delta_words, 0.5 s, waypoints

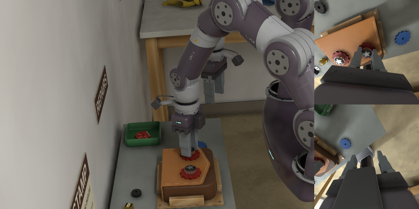R 115 718 1461, 0 100 1, 50 0 87, 62. L 22 773 1244, -1 100 0, 52 0 85, 30. Base. Camera 857, -4 45 89, 100 9 0

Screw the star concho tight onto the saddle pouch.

R right 1 near 1 L left 1 near 1 ccw 56 open 15 B500500500
